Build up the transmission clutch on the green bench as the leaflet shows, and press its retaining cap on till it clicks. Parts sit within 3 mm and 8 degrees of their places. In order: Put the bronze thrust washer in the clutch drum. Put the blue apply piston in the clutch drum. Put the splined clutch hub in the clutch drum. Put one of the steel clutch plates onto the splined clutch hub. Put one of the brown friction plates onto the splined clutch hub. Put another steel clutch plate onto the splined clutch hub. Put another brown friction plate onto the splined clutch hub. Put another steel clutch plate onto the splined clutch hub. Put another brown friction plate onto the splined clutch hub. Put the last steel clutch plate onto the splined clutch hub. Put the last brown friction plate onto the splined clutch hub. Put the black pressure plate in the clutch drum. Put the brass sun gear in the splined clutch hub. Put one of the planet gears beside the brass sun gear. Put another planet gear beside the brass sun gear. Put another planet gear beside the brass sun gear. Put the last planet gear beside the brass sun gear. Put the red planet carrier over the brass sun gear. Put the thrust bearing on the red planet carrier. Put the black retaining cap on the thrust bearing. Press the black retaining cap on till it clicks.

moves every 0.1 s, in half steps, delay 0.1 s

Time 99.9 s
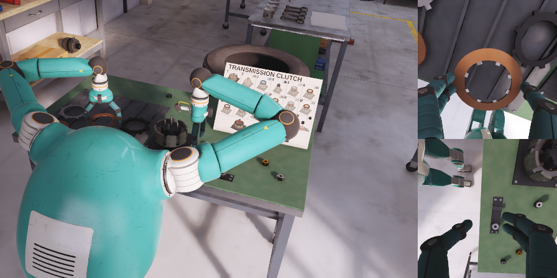C534 R505692527500600500515500599052t500465645i512534646m488535647e569648491 L415710578500600500599500511110t500565646i512438647m488438647e343657559

L599462504e587486544
L598462503e593484538
L598460503
L598462503
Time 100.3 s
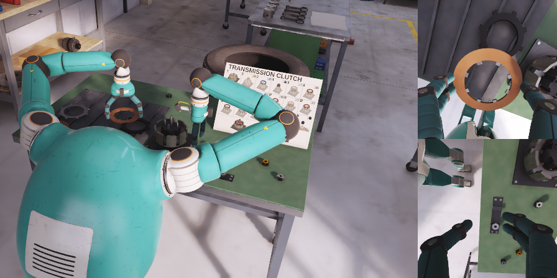C534 R505692527500600500515500599052t500465645i512534646m488535647e569648491 L433703579499600500599501511110t500565646i512438647m488438647e358655565

L598462503
L598462503
L598462503501500498500
L598466501502500496500
